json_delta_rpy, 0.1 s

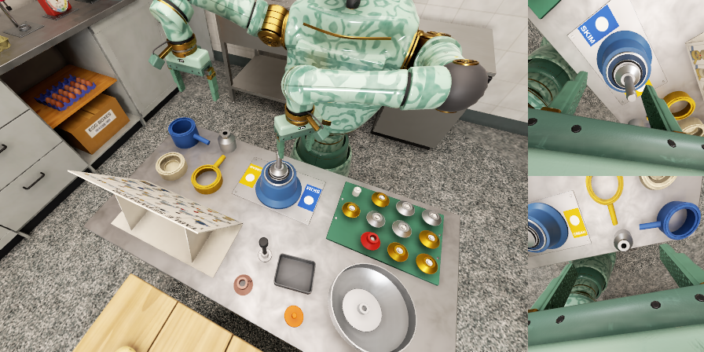R 440 -333 324, -1 1 -100, 0 -100 -1, 110. L 463 -15 234, 0 0 -100, 69 -72 1, 73. Base. Camera 901 115 758, -50 -27 -82, -42 90 -4

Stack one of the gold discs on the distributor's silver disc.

{"left": {"position": {"x": -1.2, "y": 20.4, "z": -9.0}, "rotation": {"roll": -0.4, "pitch": -0.3, "yaw": 0.7}}}
